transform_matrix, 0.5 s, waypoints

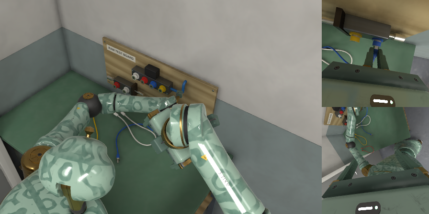R 329 -29 1326, 12 52 -85, 4 -86 -52, 110. L 677 270 914, 48 14 -87, 28 -96 0, 12. Base. Camera 8 -418 1943, 45 56 -70, 79 -61 2
right matrix: 0.992 0.040 0.118 0.329 -0.027 -0.856 0.516 -0.029 0.121 -0.515 -0.848 1.326; gripper: 0.110
left matrix: 0.831 0.283 0.479 0.677 0.246 -0.959 0.139 0.270 0.499 0.003 -0.867 0.914; gripper: 0.012
base: 0.000 0.000 0.000

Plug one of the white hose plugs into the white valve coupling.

right matrix: 0.992 0.040 0.118 0.329 -0.027 -0.856 0.516 -0.029 0.122 -0.515 -0.848 1.326
left matrix: 0.831 0.283 0.479 0.675 0.246 -0.959 0.139 0.269 0.498 0.003 -0.867 0.915; gripper: 0.028
